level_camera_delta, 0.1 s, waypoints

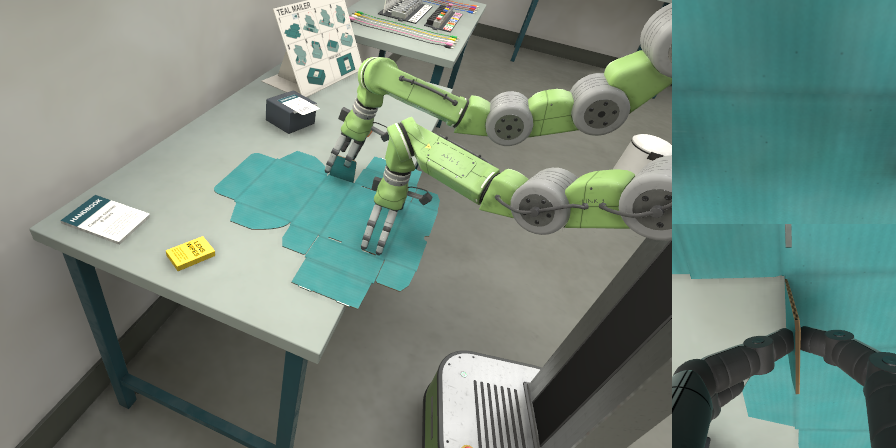R 109 635 1018, -16 98 12, -38 5 -92, 0, tips 18 1 142, 18 14 145, -18 70 147, -18 -38 146. L 213 705 827, 0 100 0, -37 0 -93, 126, tips 19 95 132, 18 -95 133, -18 -94 134, -18 95 133. Base. Camera 1506, 9 65 76, 99 -13 0

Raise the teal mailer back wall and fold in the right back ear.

R499502501500500500500t500511493i500486495m500500500r500500500 L502511496498499499500t500499501i500504503m500503502r500497502 B500500500
